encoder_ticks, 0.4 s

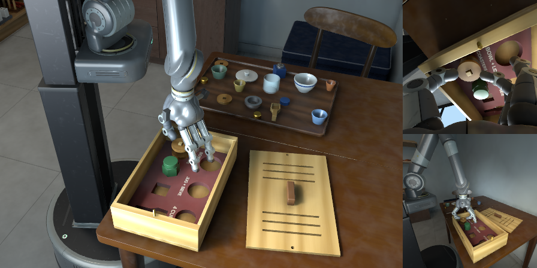R joints 26 24 -21 141 14 22 -24, 279 -240 66, -5 0 -100, 70 -71 -3, 44, tips 0 -36 159, 30 95 176, 0 31 160, -30 96 175. Torso joints 731. Base. Camera 357 -1231 936, -1 77 -64, 100 2 1
2347,2321,1813,3653,2203,2300,1772,44,0,-36,159,30,95,176,0,31,160,-30,96,175,731,0,0,2048

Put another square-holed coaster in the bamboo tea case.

2368,2337,1833,3655,2233,2276,1767,30,0,-26,154,30,95,176,0,16,154,-30,96,175,730,0,0,2048
